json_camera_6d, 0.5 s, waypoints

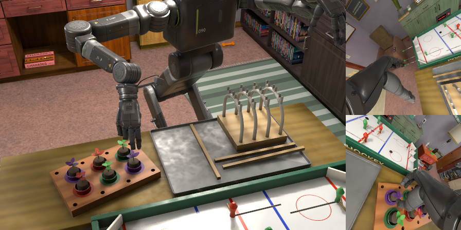R -121 83 1332, 2 82 57, 7 57 -82, 43, tips 15 18 124, 24 76 126, 6 76 125, -10 40 66, -21 40 59. L 485 -255 1296, 2 81 58, -50 -50 71, 96, tips 15 12 123, 21 -106 124, 4 -106 125, -13 -107 122, -28 -104 102. Base. Camera 979, -2 -82 -58
{"right": {"position": [-0.121, 0.083, 1.332], "rotation": [0.997, -0.058, 0.047, 0.072, 0.572, -0.817], "gripper": 0.043, "thumb": [0.015, 0.018, 0.124], "index": [0.024, 0.076, 0.126], "middle": [0.006, 0.076, 0.125], "ring": [-0.010, 0.040, 0.066], "little": [-0.021, 0.040, 0.059]}, "left": {"position": [0.485, -0.255, 1.296], "rotation": [-0.865, 0.308, -0.396, -0.501, -0.495, 0.710], "gripper": 0.096, "thumb": [0.015, 0.012, 0.123], "index": [0.021, -0.106, 0.124], "middle": [0.004, -0.106, 0.125], "ring": [-0.013, -0.107, 0.122], "little": [-0.028, -0.104, 0.102]}, "base": [0.000, 0.000, 0.000]}

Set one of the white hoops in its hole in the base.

{"right": {"position": [-0.010, 0.004, 1.355], "rotation": [0.797, -0.362, 0.484, 0.603, 0.432, -0.671], "gripper": 0.028, "thumb": [0.015, 0.025, 0.124], "index": [0.024, 0.066, 0.126], "middle": [0.006, 0.067, 0.125], "ring": [-0.010, 0.040, 0.066], "little": [-0.021, 0.039, 0.059]}, "left": {"position": [0.485, -0.255, 1.296], "rotation": [-0.865, 0.308, -0.396, -0.501, -0.495, 0.710], "gripper": 0.096, "thumb": [0.015, 0.012, 0.123], "index": [0.021, -0.106, 0.124], "middle": [0.004, -0.106, 0.125], "ring": [-0.013, -0.107, 0.122], "little": [-0.028, -0.104, 0.102]}, "base": [0.000, 0.000, 0.000]}
